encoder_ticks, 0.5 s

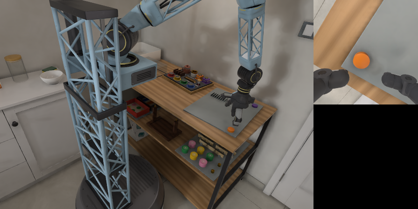R joints 52 51 11 111 -23 20 -59, 497 -414 864, 1 1 -100, 82 57 1, 48, tips 0 -37 158, 30 122 159, 0 34 160, -30 122 159. Torso joints 635. Base. Camera -413 -721 1499, 59 59 -55, 73 -68 5
2645,2626,2170,3310,1791,2279,1380,48,0,-37,158,30,122,159,0,34,160,-30,122,159,635,0,0,2048

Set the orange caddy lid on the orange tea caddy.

2637,2676,2144,3288,1779,2242,1385,48,0,-37,158,30,125,156,0,35,160,-30,126,155,635,0,0,2048
